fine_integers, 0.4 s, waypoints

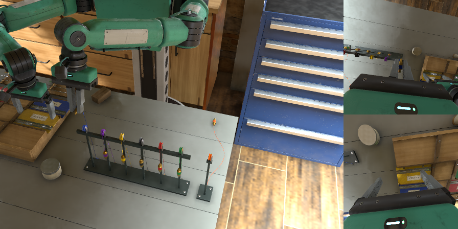R 668 -184 139, 0 0 -100, 0 -100 0, 110. L 769 37 300, 25 -1 -97, -6 -100 0, 12. Camera 1404 437 957, -71 -14 -69, -22 98 2
66822,-18440,13912,31413,-14,-32,11000,76925,3659,29951,31122,-934,3958,1163

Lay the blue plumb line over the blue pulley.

66835,-18450,13896,31409,-14,-20,11000,81012,3314,25412,31103,-933,4037,0
